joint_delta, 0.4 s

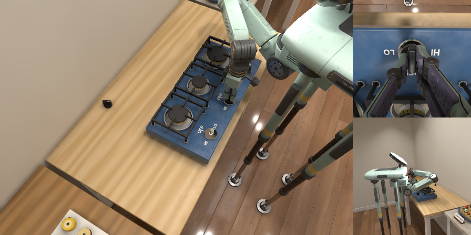R joints 4 110 -58 140 -52 93 -56, 282 245 105, -2 0 -100, -34 94 0, 11. Torso joints 606. Base. Camera -37 809 983, 38 -33 -87, -66 -75 0

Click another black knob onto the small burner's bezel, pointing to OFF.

R499495482510485490502489 T499 B500500500
